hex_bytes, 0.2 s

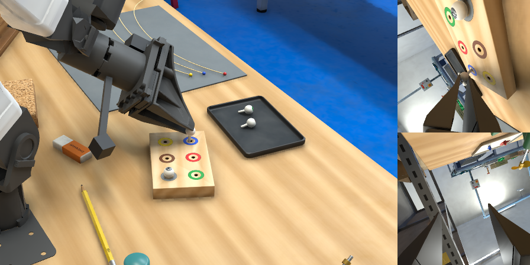R 276 428 220, 64 22 73, -72 -15 68, 75. L -10 506 780, 84 52 13, -51 69 51, 12. Camera 548, 1 55 83, 100 -2 0

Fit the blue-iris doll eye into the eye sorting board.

8008008008008008000007F180680F8018027F3F87
